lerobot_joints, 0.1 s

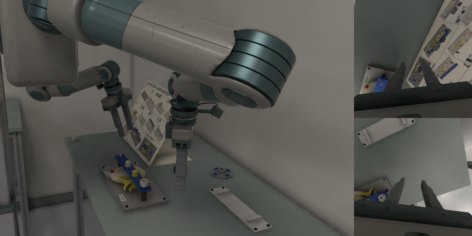R joints 72 59 -108 140 57 -77 -64, 353 -269 161, 0 0 -100, -49 -87 0, 52. L joints -6 41 -23 141 24 -101 -11, 368 284 116, 27 1 -96, 80 55 23, 48. Torso joints 935. Base. Camera -20 -1011 592, 41 86 -30, 91 -42 4
{"right_j1.pos": 71.9, "right_j2.pos": 59.1, "right_j3.pos": -108.0, "right_j4.pos": 140.1, "right_j5.pos": 57.4, "right_j6.pos": -76.5, "right_j7.pos": -64.1, "right_grip.pos": 40, "left_j1.pos": -5.6, "left_j2.pos": 41.1, "left_j3.pos": -23.5, "left_j4.pos": 141.1, "left_j5.pos": 24.5, "left_j6.pos": -101.0, "left_j7.pos": -11.2, "left_grip.pos": 37, "t1.pos": 935.5, "forward.pos": 0.0, "left.pos": 0.0, "turn_left.pos": 0.0}

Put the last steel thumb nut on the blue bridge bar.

{"right_j1.pos": 71.9, "right_j2.pos": 59.2, "right_j3.pos": -108.0, "right_j4.pos": 140.0, "right_j5.pos": 57.3, "right_j6.pos": -76.5, "right_j7.pos": -64.2, "right_grip.pos": 40, "left_j1.pos": -13.9, "left_j2.pos": 38.8, "left_j3.pos": -9.5, "left_j4.pos": 140.5, "left_j5.pos": 26.4, "left_j6.pos": -103.2, "left_j7.pos": 6.1, "left_grip.pos": 37, "t1.pos": 935.9, "forward.pos": -0.1, "left.pos": 0.0, "turn_left.pos": 0.0}
